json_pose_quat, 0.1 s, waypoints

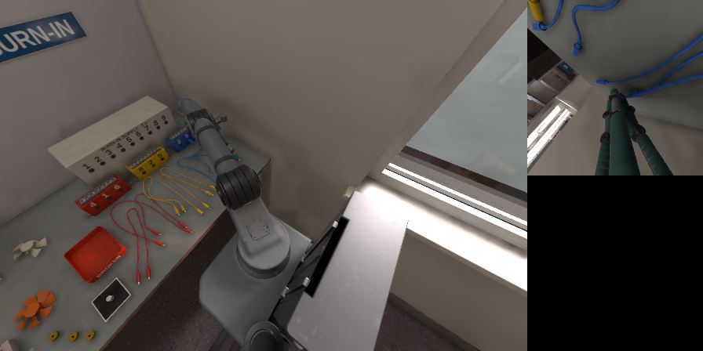R 448 -300 32, -75 -8 -66, 65 7 -75, 14. Base. Camera -18 109 725, 33 -47 -82, -82 -58 0
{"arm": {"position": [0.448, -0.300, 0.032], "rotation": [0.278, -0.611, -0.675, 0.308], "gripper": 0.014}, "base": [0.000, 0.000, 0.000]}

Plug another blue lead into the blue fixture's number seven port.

{"arm": {"position": [0.456, -0.285, 0.050], "rotation": [0.284, -0.662, -0.635, 0.279], "gripper": 0.000}}
